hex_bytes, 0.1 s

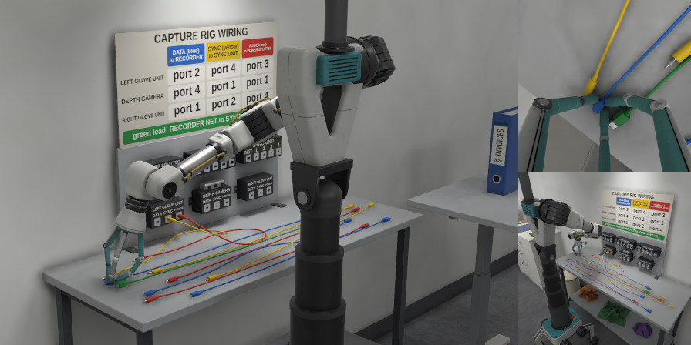R -384 834 1985, -29 95 -12, 77 16 -62, 15, tips 0 -18 200, 7 4 195, -14 8 199. Base. Camera 843, 0 26 97, 100 -1 0

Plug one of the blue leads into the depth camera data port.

8008008007FA7FC7FDE238008008008008008008147F1805800800800
